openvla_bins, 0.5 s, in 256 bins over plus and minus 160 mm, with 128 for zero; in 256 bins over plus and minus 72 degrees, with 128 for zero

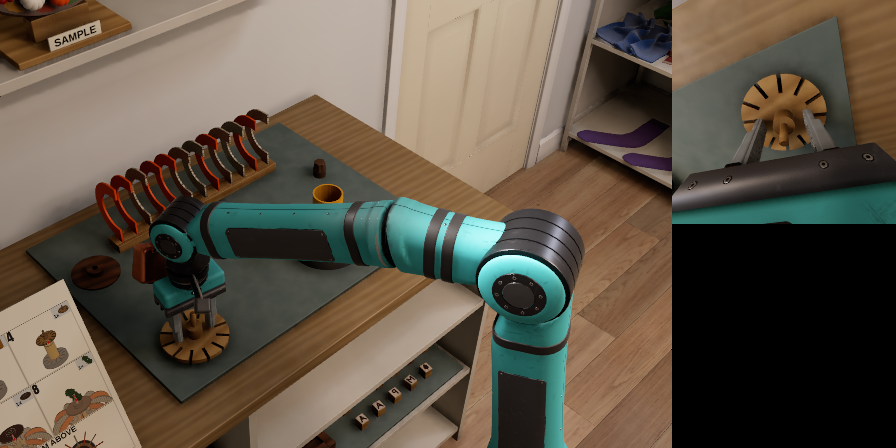R -246 178 1513, -3 76 65, -81 37 -46, 52. Base. Camera 1176, 3 -76 -65

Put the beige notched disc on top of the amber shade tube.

128 129 129 128 128 128 28 128 128 128
